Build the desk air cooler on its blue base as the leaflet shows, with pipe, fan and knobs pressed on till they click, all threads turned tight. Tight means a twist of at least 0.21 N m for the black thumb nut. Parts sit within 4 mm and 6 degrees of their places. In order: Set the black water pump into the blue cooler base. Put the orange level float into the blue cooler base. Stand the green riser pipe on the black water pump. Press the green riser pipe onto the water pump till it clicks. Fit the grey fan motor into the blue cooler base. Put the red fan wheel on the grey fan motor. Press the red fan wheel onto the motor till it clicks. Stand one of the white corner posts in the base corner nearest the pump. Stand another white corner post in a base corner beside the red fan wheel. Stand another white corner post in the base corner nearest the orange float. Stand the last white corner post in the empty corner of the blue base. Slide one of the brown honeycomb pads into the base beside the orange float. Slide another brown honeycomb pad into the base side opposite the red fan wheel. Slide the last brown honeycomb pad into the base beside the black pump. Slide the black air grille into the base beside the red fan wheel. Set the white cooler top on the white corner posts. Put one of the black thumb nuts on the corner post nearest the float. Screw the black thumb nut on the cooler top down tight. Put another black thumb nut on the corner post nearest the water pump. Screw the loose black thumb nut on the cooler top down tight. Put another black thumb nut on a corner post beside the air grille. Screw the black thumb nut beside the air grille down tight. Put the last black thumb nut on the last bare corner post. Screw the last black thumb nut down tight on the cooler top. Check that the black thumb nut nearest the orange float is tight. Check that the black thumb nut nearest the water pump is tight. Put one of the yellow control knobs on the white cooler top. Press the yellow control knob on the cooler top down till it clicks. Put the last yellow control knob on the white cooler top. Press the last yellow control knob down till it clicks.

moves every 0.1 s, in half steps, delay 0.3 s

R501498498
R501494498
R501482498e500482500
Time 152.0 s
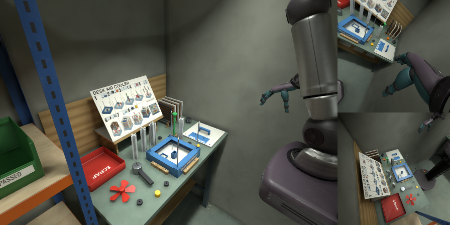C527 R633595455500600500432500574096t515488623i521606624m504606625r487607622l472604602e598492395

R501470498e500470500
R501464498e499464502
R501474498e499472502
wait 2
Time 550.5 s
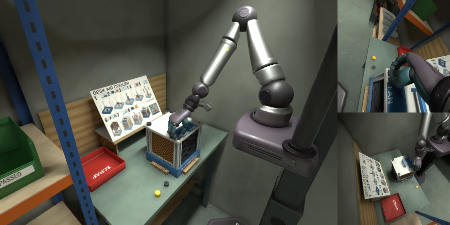C527 R514622426500600500410499456019t514530625i524565626m506563626r490543556l478542551e582498466

R504492498500494500500t500502500i500499500m500499500
R504490498500482500500t500498500i500502500m500502500
R504492498500462500500t500497500i500504500m500504500
R504494498500436500500t500493500i500507500m500508499r500499501l500499501
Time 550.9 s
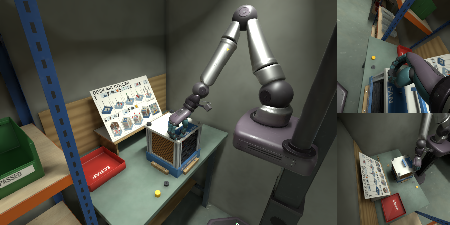C527 R514622427500600500410500457019t515530624i523565625m506563626r490543556l478542551e582498465

R502496501502406501500t500493500i500505500m500508499r500499502
R500496504501382503500t501496500m500505499r500498506l500499504e541692637
R500496507501364503500m500501500r500499504l501498506
R502496504499354502500i500499500r500499506
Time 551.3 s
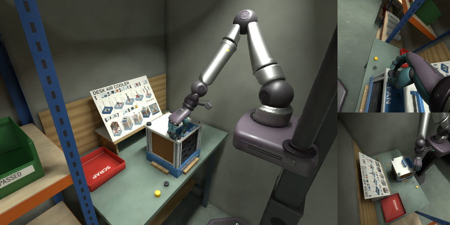C527 R514621426500600500417500444028t514526625i523570626m506568626r490543556l478542551e586504474

R503496499500346500500r500499505l500500503
R504498498500342500500r500499504l500500502
R504498498501342498500r500500502
R504498498501342498500r500500501
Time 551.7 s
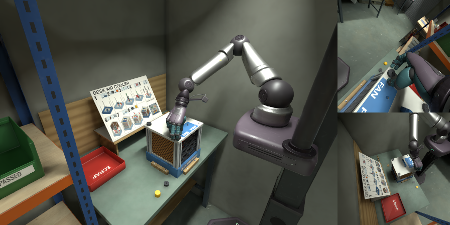C527 R514621427499600501467501406036t515522625i523572625m506573625r490541562l478540557e589531492

R502498497502342497500l501500501
R502498497502342497500
R502498497502342497500
R502498497504342498500e396466418
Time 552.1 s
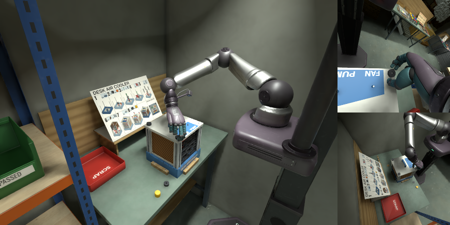C527 R514621427498600500546501411035t515522625i523571625m506572625r490540566l478540559e572544491

R502498497503342499500e410428405
R504496498504342500500e426396394
R503496499504342500500e450398406
R504496500503342499500
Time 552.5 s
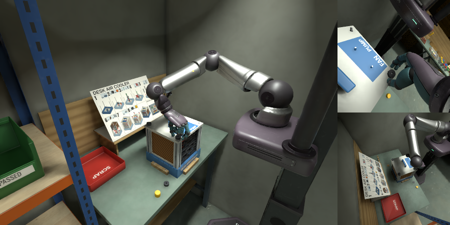C527 R514621427499600499596501473035t515522625i523571625m506572625r490540566l479540559e554545481

R503496502503342499500
R503498502503342499500
R503498499503342499500
R504498498503342499500e535458507
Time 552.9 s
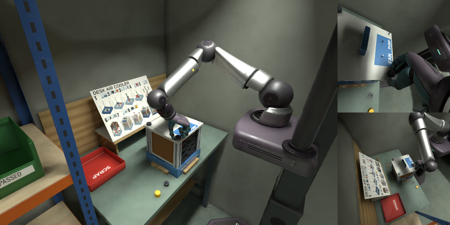C527 R514621426498600499585502552035t515522625i523571625m506572625r490540566l479540559e545531468

R504496498503344499500
R503498499503350499500
R504500498502378501500e564468534
R504502498502412501500
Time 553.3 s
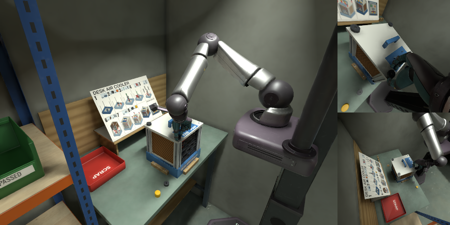C527 R514621426499600499520501598035t515522625i523571625m506572625r490540566l479540559e547524465

R505502499502448501500
hold
hold
hold
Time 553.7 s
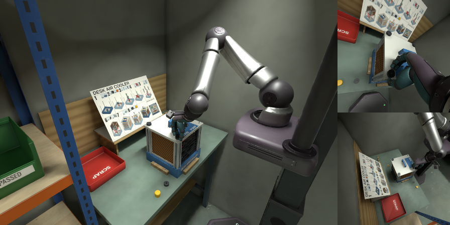C527 R514621426500600500453500588035t515522625i523571625m506572625r490540566l479540559e556518470

hold
Rt500502500i500499500m500499500
R503500499t500505500i500495500m500495500
R501500498t500505500
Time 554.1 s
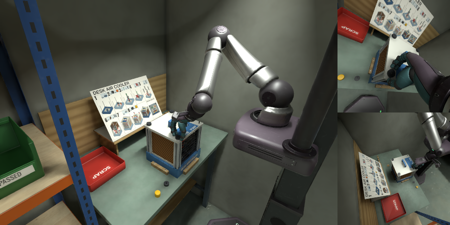C527 R514621426500600500443500582035t515522625i523571625m506572625r490540566l479540559e558517471

Rt500505500i500495500m500495500
R501500498500504500500t500505500i500495500m500495500
R503500499500524500500t500505500i500495500m501495500
R503500499500550500500t500499500i500499500m501495500e464520485
R503500499498586499500t501512496i499494498m500495497r500500499l500500499
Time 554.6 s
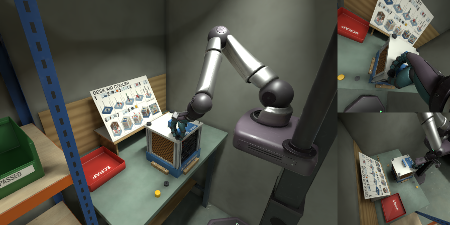C527 R514622426500600500443500582025t515527625i523566626m506567625r490540566l479540559e558518471

R503500499498616499500t503525491i498488496m499489495r500500497l500500497
R503500499498638499500t504535485i498484494m499485492
R503498499500648500500m499485493r500500497l501500498e445548478
R504498500501652498500t505533486i497484494m499484493r500500497l501501498
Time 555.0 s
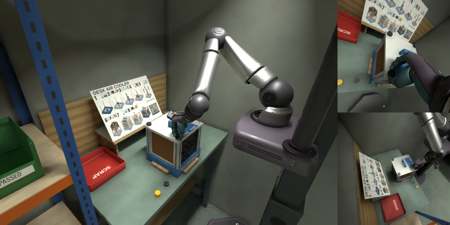C527 R514622426500600500461500592021t515528625i524564626m507564626r490540566l479540559e554520469

R504498500501652498500l501501498
R504498500499654497500r500500497l500500498
R504498500498654499500t506533486r500500497l500500498e503536525
R504498500498654499500
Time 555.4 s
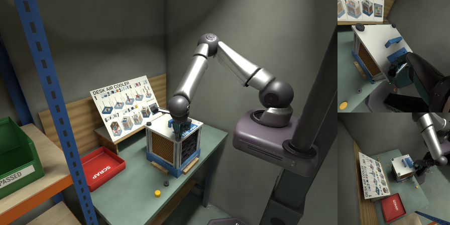C527 R513622426499600499532501595018t513530624i524562625m506564625r490540562l479540556e546526465

R504498500500652500500m500485493r500501498l500501498
R504498500500652500500t505528489i498486495m500488495r500501498
R503498499498652499500t505531487i498485495m500486494l500501498
R503498499498654499500t506533486i497484494r499501499
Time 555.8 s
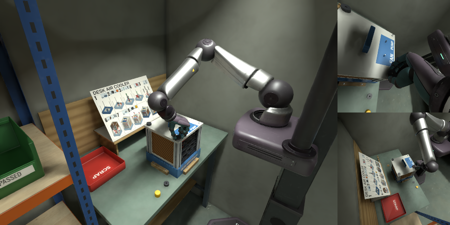C527 R513622426499600500590501543018t514530624i524563625m505563625r490540559l479540553e545531468

R503498499498654499500e594500569
R504498500498654499500r499501499e613518580
R503498499498648499500e625530583
R503498499497624501500e613526569
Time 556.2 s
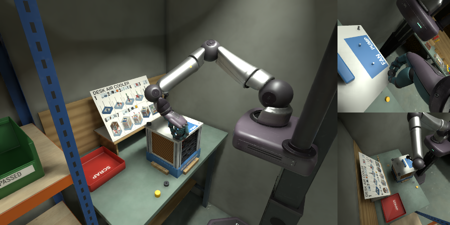C527 R513622426499600500594501466018t515530624i524562625m505563625r490541557l478542551e553532475

R503498499497596501500e594520550
R501498498499574502500e574518536
R501498498499558502500
R501498498500542500500
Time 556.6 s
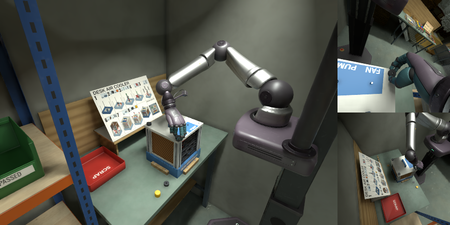C527 R514622426500600500544500410018t513530624i524562625m505563625r490542556l478542551e570535487

hold
Rt511532486m500484493r500501500
hold
hold
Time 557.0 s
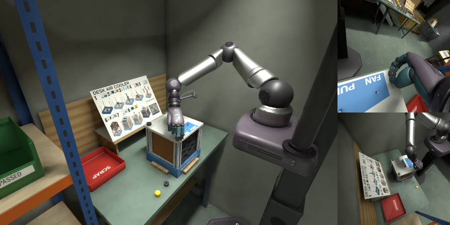C527 R514622426500600500511500401018t511530624i524562625m505564625r490542556l478542551e579536491

Rt512533486
R501498498499502502500
R501498498500514500500
R503498499500528500500t513533486i497484494
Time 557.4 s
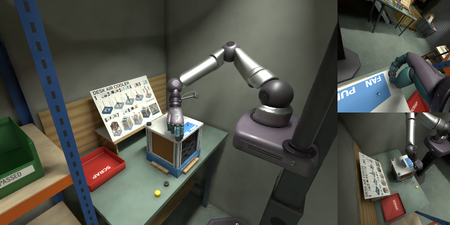C527 R514622426500600500506500400018t511530624i524562625m506564625r490542556l478542551e580536491

R503498499502540501500
R503498499502546501500
R503498499500536500500
hold
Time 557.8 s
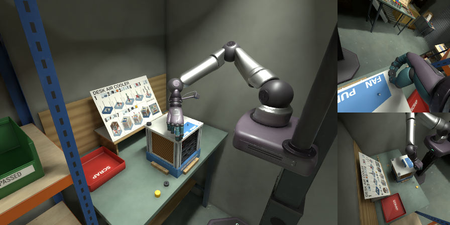C527 R514622426500600499501499400018t512530624i524562625m506564625r490542556l478542551e582535492

hold
Rt514533485m499484492
hold
hold
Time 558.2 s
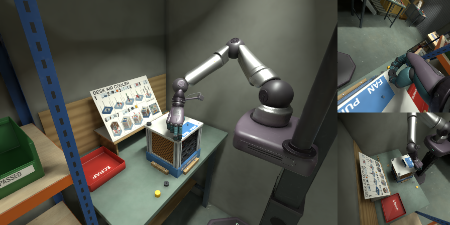C527 R514622426500600500482500402018t512530624i524562625m506564625r490542556l478542551e586532491

R503498499502516501500e516502505
R503498499502532501500e526500507
R503498499502544501500t515533485i497483493
R503498499499548502500
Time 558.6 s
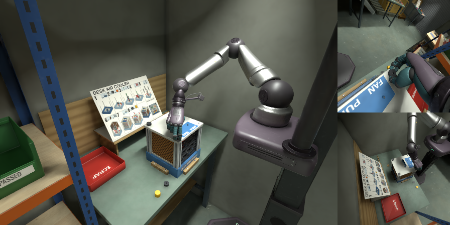C527 R514622426500600499481499402017t512531624i524562625m505564625r490542556l478542551e586532491

R503498499499536502500
hold
hold
R503498499500506500500
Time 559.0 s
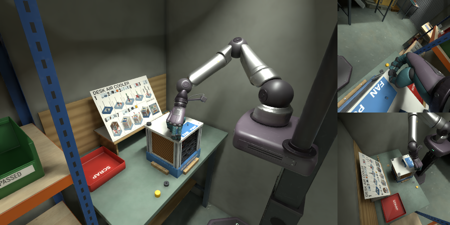C527 R514622426500600500464500407017t512531624i525562625m505564625r490542556l478542551e589530492

Rt516533485i495483493
hold
Rt517536482i496480492m500482492
Rt517539480i497478491m501481491
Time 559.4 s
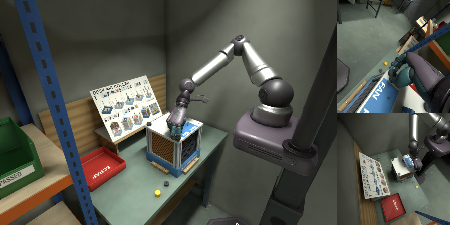C527 R514622426499600499456499410017t512531624i525562625m505564625r490542556l478542551e591528491

R503498499500504500500t517540479m501481491
R503498499500520500500i495478490m500480490
R504498498500536500500
R505498499500552500500i493478490
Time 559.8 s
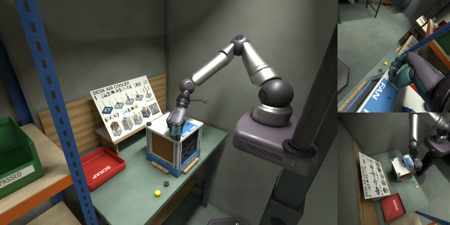C527 R514622426500600500456499410017t513531624i525562625m505564625r490542556l478542551e591528491

R505498499500556500500
R503498499500544500500
R504498500500528500500t517540479i499477491
hold
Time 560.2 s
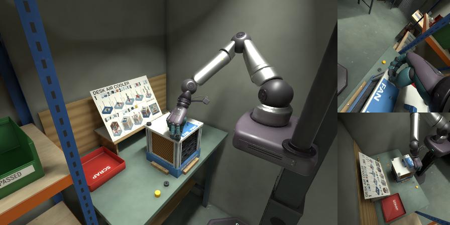C527 R514622426500600500445499417017t514531624i526562625m507564625r490542556l478542551e591523489

hold
hold
R507498497
Rt513531486i497482493m498486493
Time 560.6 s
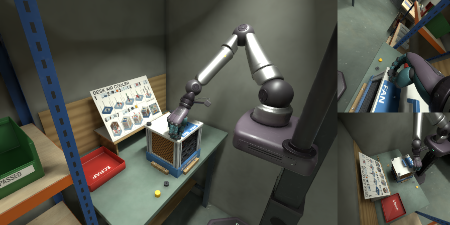C527 R513622427499600500431499428018t514531624i523564625m507563625r490542556l478542551e590515484

R505494496500498500500t505511497i499494498m499495498
R505492496500490500500t500499500i500501500m500501500
R502492497500472500500t501497500i500503500m501503500
R504492498500448500500t502496500i500505500m501505500
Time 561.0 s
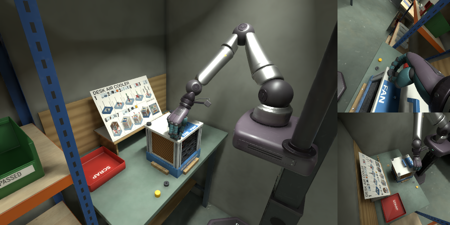C527 R513622427499600500430499428018t514530624i524564625m506563625r490542556l478542551e590515484

R503494499501416498500t502492500i500509500m500509500r500499502l500498504
R502498501500390500500t502492500i500505500m500507500r500498506l500499503
R500500500500374500500t501496500m499503500r500500505l501498506
R500500500500366500500t500501500r500499503l501499504
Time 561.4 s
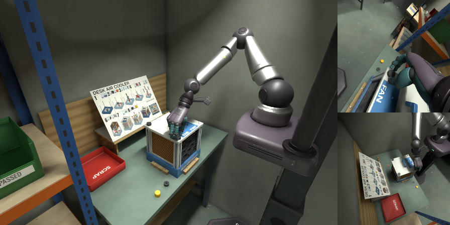C527 R514621426499600500442500418027t514526624i524568625m507567625r490542556l478542551e591520487

R501498498500362500500r500500502l500500503
R502498497500360500500m500499500r500500502l500500502
R502498497501360498500r500500502
R503498499501360498500r500500502
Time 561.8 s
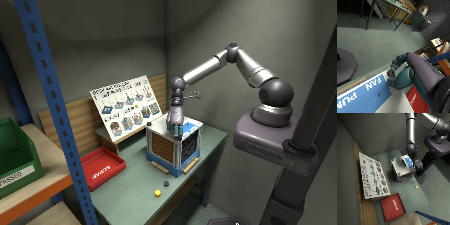C527 R514621426499600500502500400036t515521624i524572625m506572625r490541562l479539557e585538493

R503498499501360498500r500500502l501500501
R503498499501364498500r500500502
R501500498501386498500r500499501e419506448
R501502498503416499500
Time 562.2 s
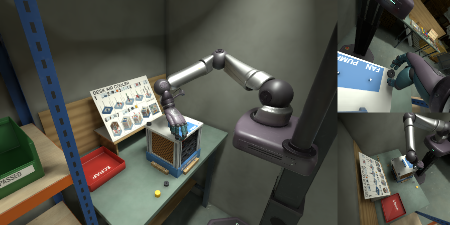C527 R514621426499600500568501427035t515522624i524572625m506572625r490541564l478539559e567545489

R503504499503450499500
hold
hold
R503498499500496500500
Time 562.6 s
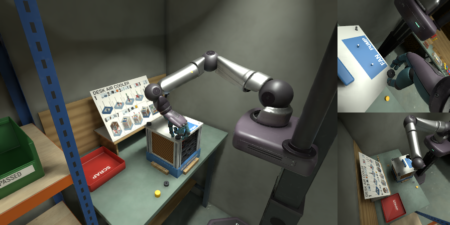C527 R513621426499600499597500476035t515522624i524572625m506572625r490540566l479539559e554546481

R503498499
hold
Rt500504500i500495500m500496500
R503500502
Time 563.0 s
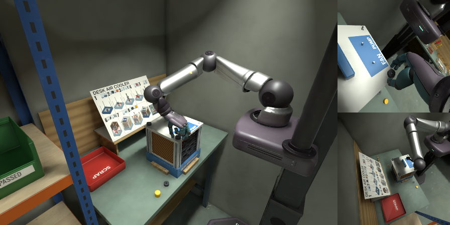C527 R514622426500600500599500483035t515522624i524572625m506572625r490540566l479539559e552546480

Rt500504500i500495500m500496500
Rt500504500i500495500m500496500
R504500500500504500500i500495500m500496500
R504500500500524500500t500499500i500494500m500496500
R504500500500546500500i500499500m500498500
